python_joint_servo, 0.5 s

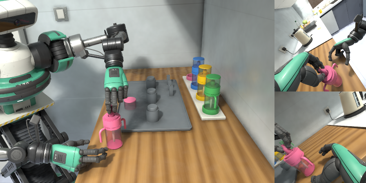R joints 66 49 -77 106 -136 10 -81, 544 24 47, -2 94 -34, 100 3 0, 74, tips 15 2 124, 23 91 125, 6 91 125, -10 40 66, -21 39 60. L joints 118 56 -99 107 96 -53 13, 542 115 153, 0 -8 -100, -76 65 -6, 8, tips 15 -34 124, 23 -60 126, 5 -55 125, -10 -43 56, -22 -42 51. Torso joints 200. Base. Camera 1083 -321 516, -63 66 -41, 74 67 -5
right.servo_j([1.151, 0.849, -1.341, 1.852, -2.370, 0.171, -1.413])
right.gripper.move(0.074)
right.move_thumb(0.015, 0.002, 0.124)
right.move_index(0.023, 0.091, 0.125)
right.move_middle(0.006, 0.091, 0.125)
right.move_ring(-0.010, 0.040, 0.066)
right.move_little(-0.021, 0.039, 0.060)
left.servo_j([2.060, 0.971, -1.719, 1.866, 1.682, -0.923, 0.228])
left.gripper.move(0.008)
left.move_thumb(0.015, -0.034, 0.124)
left.move_index(0.023, -0.060, 0.126)
left.move_middle(0.005, -0.055, 0.125)
left.move_ring(-0.010, -0.043, 0.056)
left.move_little(-0.022, -0.042, 0.051)
torso.move(0.200)
base.move(0.000, 0.000, 0.000)

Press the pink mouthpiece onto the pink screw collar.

right.servo_j([1.159, 0.849, -1.345, 1.851, -2.365, 0.172, -1.414])
left.servo_j([2.070, 0.970, -1.769, 1.871, 1.674, -0.883, 0.228])
left.gripper.move(0.000)
left.move_thumb(0.018, -0.060, 0.113)
left.move_index(0.020, -0.042, 0.119)
left.move_middle(0.005, -0.046, 0.120)
left.move_little(-0.021, -0.042, 0.051)
torso.move(0.198)
